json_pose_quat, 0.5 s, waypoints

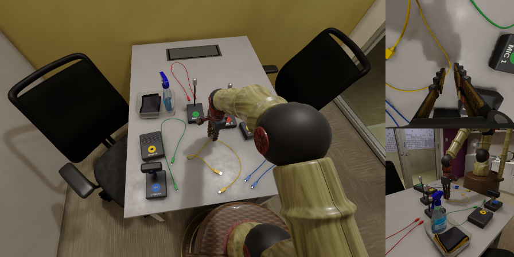R 508 115 44, 0 -1 -100, 92 40 -1, 22. Base. Head 3 58. Camera 44 196 855, 53 3 -85, 5 -100 0
{"arm": {"position": [0.508, 0.115, 0.044], "rotation": [0.001, 0.549, 0.836, -0.005], "gripper": 0.022}, "base": [0.000, 0.000, 0.000], "head": [0.054, 1.013]}

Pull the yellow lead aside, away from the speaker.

{"arm": {"position": [0.508, 0.116, 0.017], "rotation": [-0.002, 0.534, 0.845, -0.003]}, "head": [0.051, 1.013]}
